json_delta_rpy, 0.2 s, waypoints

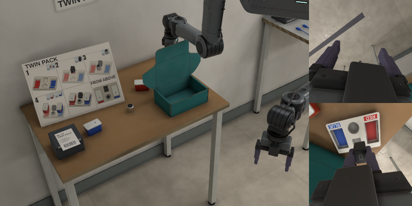R -222 -519 125, 0 0 -100, -99 -11 0, 27. L 385 74 161, 0 0 -100, 0 -100 0, 94. Base. Camera 1417 94 1203, -72 -32 -62, -37 93 -5

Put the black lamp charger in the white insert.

{"right": {"position": {"x": -12.3, "y": -14.2, "z": 19.8}, "rotation": {"roll": 0.0, "pitch": 0.0, "yaw": -2.6}, "grip": 0.00}, "left": {"position": {"x": 0.0, "y": -1.2, "z": 0.3}}, "base": {"forward": -0.2, "left": -0.1, "turn_left": 0.0}}
